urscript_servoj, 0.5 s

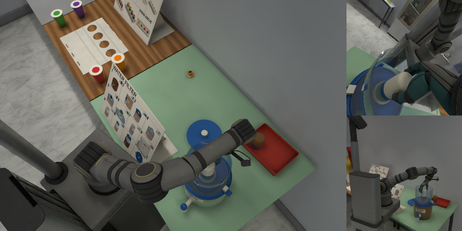R joints -95 -61 -108 79 -43 115 -156, 312 -277 249, 0 0 -100, -82 58 0, 43, tips 12 11 104, 18 66 105, 3 66 105. Torso joints 590. Base. Camera 26 -453 1199, 33 37 -87, 65 -75 -7
servoj([-1.6582, -1.0561, -1.8839, 1.3837, -0.7490, 1.9998, -2.7295])
rq_move(119)
set_thumb([0.012, 0.011, 0.104])
set_index([0.018, 0.066, 0.105])
set_middle([0.003, 0.066, 0.105])
set_torso([0.590])
set_base([0.000, 0.000, 0.0000])

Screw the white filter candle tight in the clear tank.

servoj([-1.3718, -0.9841, -1.9048, 1.5001, -0.3361, 1.5730, -1.9715])
rq_move(168)
set_thumb([0.013, 0.029, 0.101])
set_index([0.018, 0.055, 0.103])
set_middle([0.003, 0.059, 0.104])
set_base([0.000, 0.000, 0.0001])
